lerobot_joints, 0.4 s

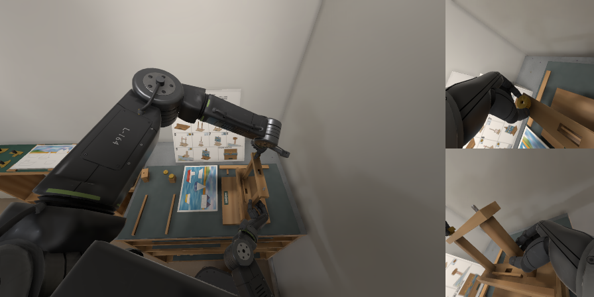R joints -17 2 -44 108 102 62 -13, 407 -26 154, 90 36 -23, 32 -93 -20, 15, tips 13 23 104, 19 50 106, 3 51 105, -11 50 102, -23 46 92. L joints 103 10 -118 90 67 -65 77, 559 4 262, -7 21 -98, -98 14 10, 10, tips 12 -23 104, 13 -55 105, 6 -37 60, -8 -34 53, -18 -33 48. Torso joints 852. Base. Head 17 46. Camera 131 23 723, 66 20 -72, 29 -96 0
{"right_j1.pos": -17.3, "right_j2.pos": 1.7, "right_j3.pos": -44.0, "right_j4.pos": 107.6, "right_j5.pos": 101.8, "right_j6.pos": 61.6, "right_j7.pos": -13.1, "right_grip.pos": 18, "right_thumb_x.pos": 12.6, "right_thumb_y.pos": 23.0, "right_thumb_z.pos": 104.4, "right_index_x.pos": 18.8, "right_index_y.pos": 50.0, "right_index_z.pos": 105.7, "right_middle_x.pos": 2.9, "right_middle_y.pos": 50.6, "right_middle_z.pos": 105.4, "right_ring_x.pos": -11.4, "right_ring_y.pos": 50.4, "right_ring_z.pos": 102.1, "right_little_x.pos": -22.8, "right_little_y.pos": 46.4, "right_little_z.pos": 92.0, "left_j1.pos": 102.7, "left_j2.pos": 10.4, "left_j3.pos": -118.2, "left_j4.pos": 90.1, "left_j5.pos": 67.1, "left_j6.pos": -64.8, "left_j7.pos": 76.8, "left_grip.pos": 12, "left_thumb_x.pos": 11.7, "left_thumb_y.pos": -23.5, "left_thumb_z.pos": 104.3, "left_index_x.pos": 12.6, "left_index_y.pos": -55.1, "left_index_z.pos": 105.0, "left_middle_x.pos": 5.6, "left_middle_y.pos": -36.7, "left_middle_z.pos": 59.5, "left_ring_x.pos": -8.3, "left_ring_y.pos": -34.0, "left_ring_z.pos": 52.6, "left_little_x.pos": -17.7, "left_little_y.pos": -32.8, "left_little_z.pos": 47.8, "t1.pos": 851.8, "forward.pos": 0.0, "left.pos": 0.0, "turn_left.pos": 0.0, "pan.pos": 16.6, "tilt.pos": 46.2}

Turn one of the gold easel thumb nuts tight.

{"right_j1.pos": -17.3, "right_j2.pos": 1.7, "right_j3.pos": -44.0, "right_j4.pos": 107.5, "right_j5.pos": 101.8, "right_j6.pos": 61.5, "right_j7.pos": -12.9, "right_grip.pos": 1, "right_thumb_x.pos": 13.6, "right_thumb_y.pos": 45.0, "right_thumb_z.pos": 96.5, "right_index_x.pos": 17.4, "right_index_y.pos": 37.2, "right_index_z.pos": 100.7, "right_middle_x.pos": 3.3, "right_middle_y.pos": 45.0, "right_middle_z.pos": 103.2, "right_ring_x.pos": -10.4, "right_ring_y.pos": 45.4, "right_ring_z.pos": 100.1, "right_little_x.pos": -22.8, "right_little_y.pos": 46.8, "right_little_z.pos": 92.0, "left_j1.pos": 101.2, "left_j2.pos": 16.8, "left_j3.pos": -115.9, "left_j4.pos": 89.2, "left_j5.pos": 76.5, "left_j6.pos": -50.4, "left_j7.pos": 42.3, "left_grip.pos": 0, "left_thumb_x.pos": 14.0, "left_thumb_y.pos": -33.0, "left_thumb_z.pos": 102.1, "left_index_x.pos": 14.4, "left_index_y.pos": -45.5, "left_index_z.pos": 103.2, "left_middle_x.pos": 5.6, "left_middle_y.pos": -36.8, "left_middle_z.pos": 55.4, "left_ring_x.pos": -8.2, "left_ring_y.pos": -34.0, "left_ring_z.pos": 49.5, "left_little_x.pos": -17.3, "left_little_y.pos": -32.8, "left_little_z.pos": 45.1, "t1.pos": 852.6, "forward.pos": 0.0, "left.pos": 0.0, "turn_left.pos": 0.0, "pan.pos": 16.6, "tilt.pos": 46.2}
